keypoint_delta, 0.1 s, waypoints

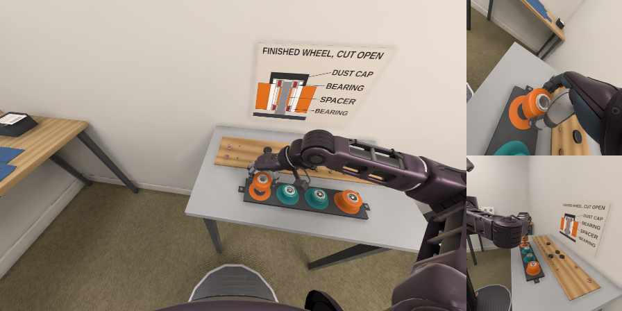R 90 422 269, 0 100 0, -90 0 43, 52, tips 13 5 104, 20 70 105, 6 69 105, -9 35 47, -18 35 42. Base. Camera 1361, 0 75 66, 100 0 0

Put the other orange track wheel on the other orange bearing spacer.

R500500500487499506512500494t501518499i499490499m500491498r501499501l501499501 B500500500
